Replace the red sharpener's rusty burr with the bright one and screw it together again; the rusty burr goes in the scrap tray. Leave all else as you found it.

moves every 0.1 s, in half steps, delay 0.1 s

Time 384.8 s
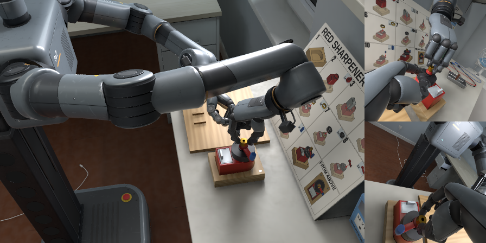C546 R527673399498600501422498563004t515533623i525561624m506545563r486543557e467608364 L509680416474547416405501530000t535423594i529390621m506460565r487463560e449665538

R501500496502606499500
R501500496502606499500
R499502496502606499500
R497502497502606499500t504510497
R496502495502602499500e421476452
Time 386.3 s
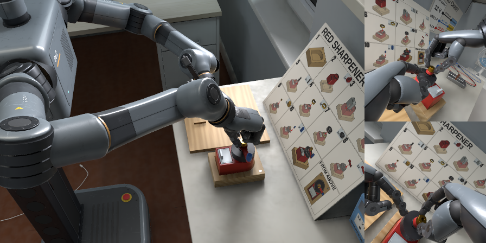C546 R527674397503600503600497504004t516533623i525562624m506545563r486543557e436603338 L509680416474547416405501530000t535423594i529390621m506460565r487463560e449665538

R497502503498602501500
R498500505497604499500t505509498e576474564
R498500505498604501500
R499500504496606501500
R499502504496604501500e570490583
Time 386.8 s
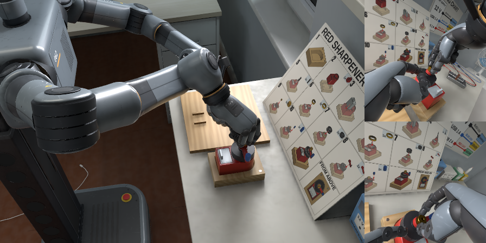C546 R526674398504600501561498421005t517532623i525562624m506545563r486543557e455598354 L509680416474547416405501530000t535423594i529390621m506460565r487463560e449665538

R499502504496598501500
R499500504498586501500
R499500503499550503500
hold
R498500501
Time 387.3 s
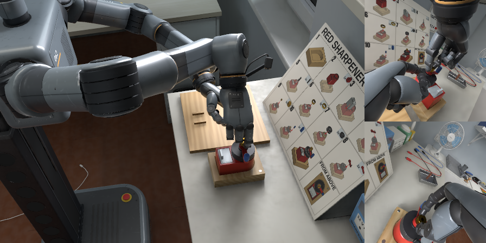C546 R526674399502600498496498400005t518532624i525561624m506545563r486543557e465598366 L509680416474547416405501530000t535423594i529390621m506460565r487463560e449665538

Rt502510497
hold
Rt501505499i500495499
Rt501500500i500499500
Rt500499500i500501500
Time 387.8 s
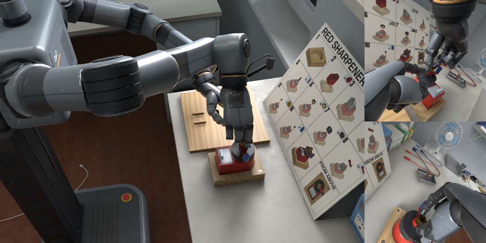C546 R526674399501600498496498400005t518532624i525562624m506545563r486543557e465598366 L509680416474547416405501530000t535423594i529390621m506460565r487463560e449665538

Rt500498500i500501500
R502498499500478500500
R502494495503440501500e469488460
R499490492503412503500
R498490490503398503500m500500501
R500492494503392501500i500499500
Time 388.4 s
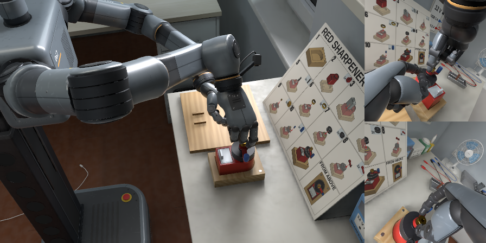C546 R526672398500600500543499410008t518529624i525563625m506545563r486543557e455597355 L509680416474547416405501530000t535423594i529390621m506460565r487463560e449665538

R503496497502390499500e421514422
R504498499502390499500t500499500m500500501r500499501
R502498499502390499500i500501500m500499505r500499505
R502498499502396499500m500498507r500497506
R504498499502408499500m500499507r500498506
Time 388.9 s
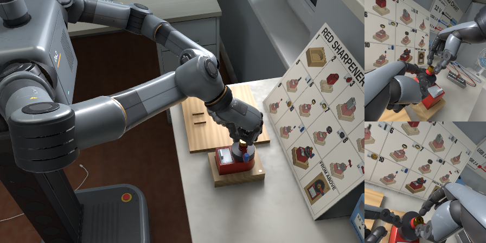C546 R527672397500600500599500490008t517529624i525563625m506544567r487542560e437602339 L509680416474547416405501530000t535423594i529390621m506460565r487463560e449665538

R504500501502414499500t499499500i500501500m500500505r500499505e477498489
R503500501502420499500m500501503
R504498501502428499500m500501502
R504498501502430499500
R503500501500426500500m500500501
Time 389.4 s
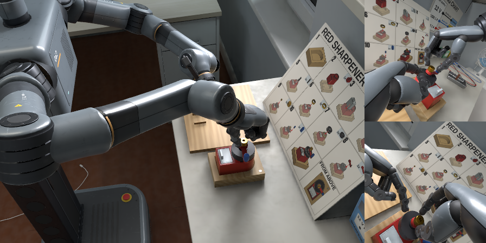C546 R528672398500600500579500561010t517528624i525564625m506544574r487540566e436601338 L509680416474547416405501530000t535423594i529390621m506460565r487463560e449665538

R501500504500422500500e538520512
R500498506500418500500r500500501e550536514
R499500504501406502500
R499500504501396502500
R499500504501392502500
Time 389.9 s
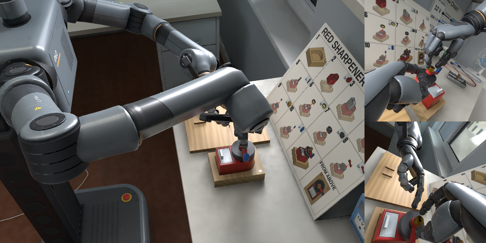C546 R528671398501600500512500599010t517528624i525564625m506544575r487540567e450609344 L509680416474547416405501530000t535423594i529390621m506460565r487463560e449665538

R498500505498390501500e580524569
R497502503498388501500
R496502501498390501500
R496506499496392501500e553510576
R496508499496392499500
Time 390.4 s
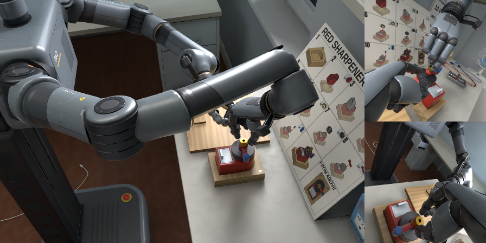C546 R527672400501600502421499561010t517528624i525564625m506544575r487540567e468614363 L509680416474547416405501530000t535423594i529390621m506460565r487463560e449665538

R496506499496396499500e528500554
R496508499496410499500
R497504499496446499500
R499502496
hold
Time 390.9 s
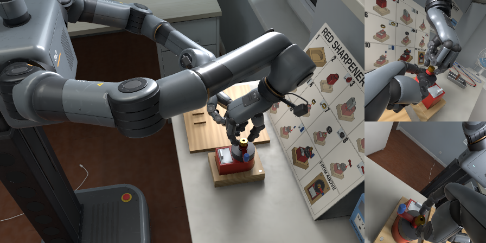C546 R526673400501600502400501494010t517528624i525564625m506544575r487540567e472615370 L509680417474547416405501530000t535423594i529390621m506460565r487463560e449665538

R499500498498500501500
hold
Rt500504500i500497500
R500500500500502500500t500506500i499496500
R500500500500504500500i499495500
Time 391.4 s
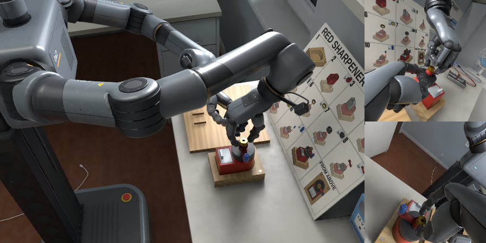C546 R526673400500600501400500493008t517529624i525563625m506544575r487540567e472615371 L509680416474547416405501530000t535423594i529390621m506460565r487463560e449665538

R500500500500504500500t500501500i500499500
R500500500500512500500t501507498i499494498m500500499r500500499
R502502499500546500500t502513496i499488496m500500497r500500497e495494491
R502502499500582500500t502516494i499485494
R504500499500602500500t503515495m500500497r500500497
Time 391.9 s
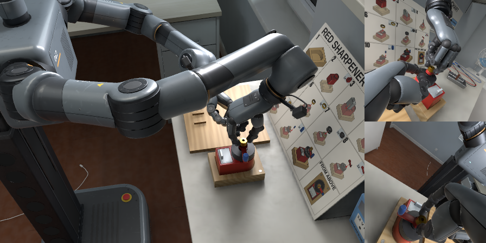C546 R527674400501600500402501518004t516532623i525561625m506544573r487540565e471614368 L509680416474547416405501530000t535423594i529390621m506460565r487463560e449665538

R503498497500610500500t504516495i499485494m500500497r500500497e463486439
R504498499502612499500m500500497r500500497
R504498499502612499500m500500497r500500497
R501498497502612499500e426474425
R501498496502612499500m500500497r500501497
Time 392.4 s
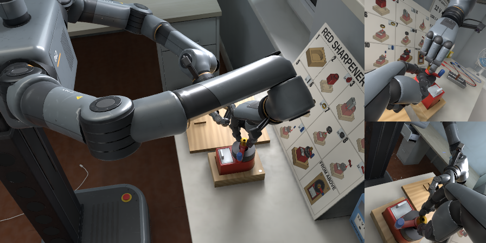C546 R528674399500600499465501594003t515532623i525560624m506544568r487540560e457610350 L509680416474547416405501530000t535423594i529390621m506460565r487463560e449665538

R501498496501610497500
R501498496501606497500m500500497r500501498e422470454
R499500496501594497500
R499500496501580497500
R499500498499572498500m500501499r500501499
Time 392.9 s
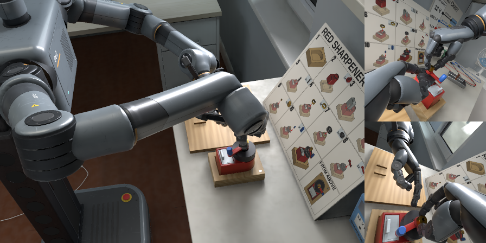C546 R528674398499600500557500582003t515532623i525560624m506544564r487542557e439604339 L509680416474547416405501530000t535423594i529390621m506460565r487463560e449665538

R497500499500570500500
R496500501502570499500
R498500501501570497500
R497500499499578498500e505498502
R497500499500588500500
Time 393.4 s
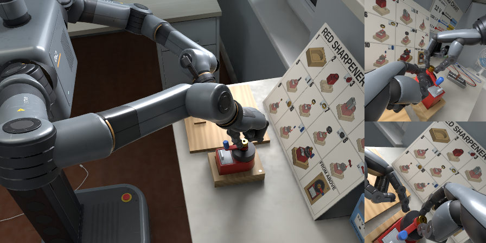C546 R527674397500600500596500529004t515533623i525560624m506545563r486542557e435604337 L509680416474547416405501530000t535423594i529390621m506460565r487463560e449665538

R498500501500596500500
R498500501500604500500t506516495e556488537
R497500499500610500500
R498500501498614501500
R497500503498612501500e579484576
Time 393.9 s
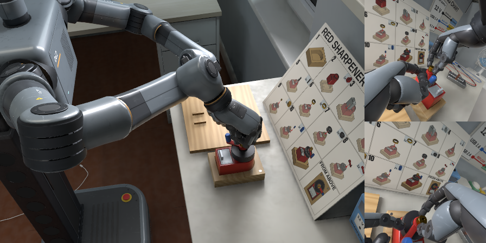C546 R527674397501600502585500448004t516532623i525560624m506545563r486542557e446602344 L509680416474547416405501530000t535423594i529390621m506460565r487463560e449665538

R497502503498612501500e571478585
R497500503499612503500
R497500503499606503500
R497500503499586503500e537506555
R497500503501546502500
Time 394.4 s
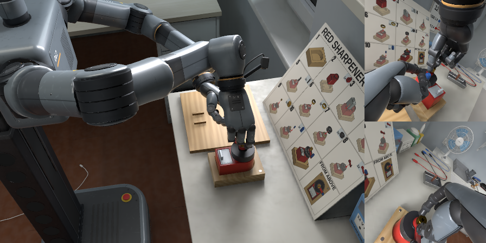C546 R526674398502600500491500400004t516532623i525560624m506545563r486542557e465600366 L509680416474547416405501530000t535423594i529390621m506460565r487463560e449665538

hold
Rt504515496i499486495
Rt503510497i499491497
Rt503507498i499494498
R500500500t502504499i500497499
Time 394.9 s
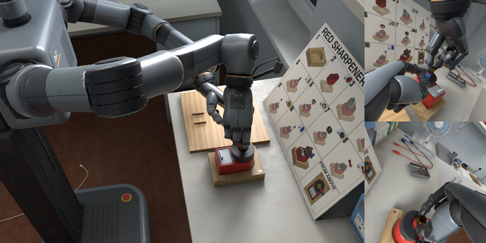C546 R526674399501600501479501402005t517532623i525561625m506545563r486542557e466600367 L509680416474547416405501530000t535423594i529390621m506460565r487463560e449665538

Rt500501500i500499500
R500500500500498500500t500499500i500501500
Rt500499500
R499498498500474500500t500498500i500501500
R501494497500434500500
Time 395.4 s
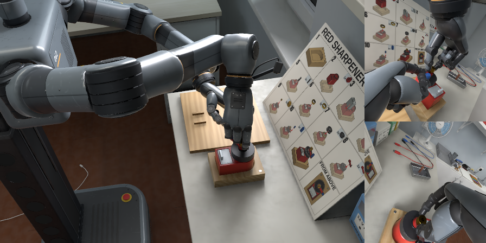C546 R526674399501600501483501402008t516530624i525563625m506545563r486542557e465599366 L509680416474547416405501530000t535423594i530390621m506460565r487463560e449665538

R501490496500406500500e455488442
R499490496500394500500e443490431
R499492498502390499500m500499502r500499502e432500423
R501496497502388499500m500499504r500499503e425512421
R504500499502388499500i500501500m500500506r500499505
